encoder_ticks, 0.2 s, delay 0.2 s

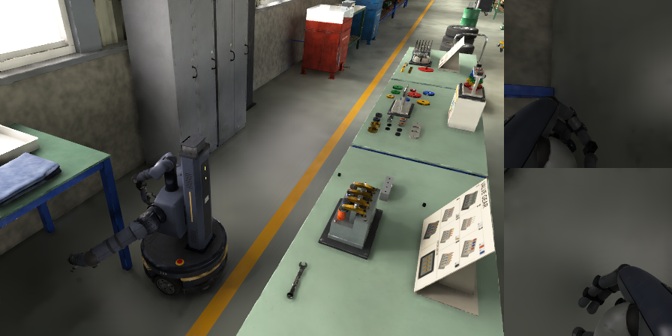R joints 78 40 -110 57 101 -85 -48, 487 -395 139, -54 -58 -60, 8 68 -73, 24, tips 15 27 124, 23 66 126, 7 66 126, -10 40 66, -21 39 59. L joints 60 47 -101 69 56 -4 -22, 641 318 53, 50 28 -82, -48 88 0, 4, tips 18 -30 107, 19 -55 108, 6 -44 67, -10 -42 59, -22 -40 54. Torso joints 33. Base. Camera -946 1449 1823, 28 -80 -53, -94 -35 3
2935,2500,800,2697,3195,1082,1498,24,15,27,124,23,66,126,7,66,126,-10,40,66,-21,39,59,2736,2584,901,2829,2681,1998,1794,4,18,-30,107,19,-55,108,6,-44,67,-10,-42,59,-22,-40,54,33,0,0,2048

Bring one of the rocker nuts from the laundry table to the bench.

2935,2500,801,2696,3195,1082,1498,23,15,28,124,23,66,126,7,66,125,-10,40,66,-21,39,59,2956,2572,609,2880,2846,2056,1838,1,17,-32,105,19,-52,106,6,-44,67,-10,-42,60,-22,-40,55,33,0,0,2048
